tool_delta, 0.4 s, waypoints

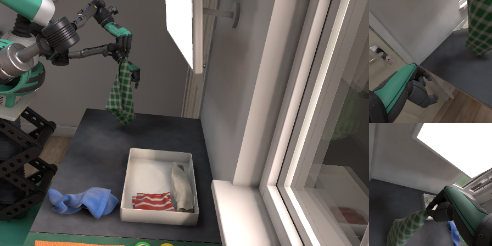R -192 438 1477, 20 98 -7, 89 -21 -42, 0, tips 10 43 124, 17 50 125, 7 45 63, -10 43 56, -22 42 51. L -189 689 1767, 15 96 -23, -88 24 41, 24, tips 15 -20 124, 15 -74 126, 6 -43 74, -10 -40 66, -22 -39 60. Base. Camera 808, 6 44 90, 99 -13 0

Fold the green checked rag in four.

R483502500499500500501t506517493i503484493m500500500r500500500l501499501 L500500500500500500499t500499500i500501500m500500500r500500500l501500500 B500500500
